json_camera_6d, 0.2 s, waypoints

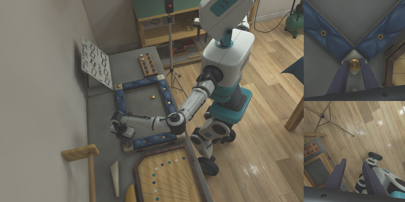R 380 -462 1728, 9 64 76, 92 24 -32, 44. L -145 252 1353, 11 63 77, 90 27 -34, 31. Base. Camera 1242, -10 -64 -76
{"right": {"position": [0.380, -0.462, 1.728], "rotation": [0.386, -0.731, 0.563, 0.917, 0.242, -0.316], "gripper": 0.044}, "left": {"position": [-0.145, 0.252, 1.353], "rotation": [0.419, -0.731, 0.539, 0.902, 0.266, -0.340], "gripper": 0.031}, "base": [0.000, 0.000, 0.000]}

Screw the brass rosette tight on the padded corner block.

{"right": {"position": [0.380, -0.461, 1.727], "rotation": [0.386, -0.731, 0.562, 0.917, 0.242, -0.316], "gripper": 0.044}, "left": {"position": [-0.145, 0.256, 1.350], "rotation": [0.784, -0.523, 0.334, 0.613, 0.567, -0.551], "gripper": 0.000}, "base": [0.000, 0.000, 0.000]}
